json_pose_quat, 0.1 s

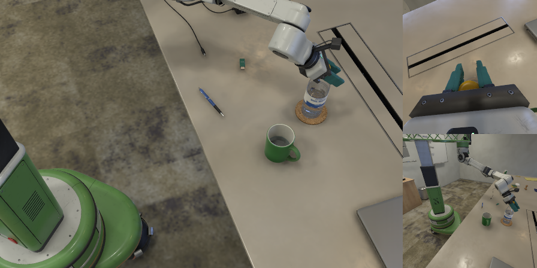R 557 -745 174, 36 -64 -68, -87 -50 1, 32. Camera -385 -777 1233, 48 24 -84, 43 -90 -1
{"arm": {"position": [0.557, -0.745, 0.174], "rotation": [0.205, 0.795, -0.455, 0.345], "gripper": 0.032}}

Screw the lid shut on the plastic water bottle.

{"arm": {"position": [0.552, -0.745, 0.151], "rotation": [0.231, 0.751, -0.521, 0.334], "gripper": 0.023}}
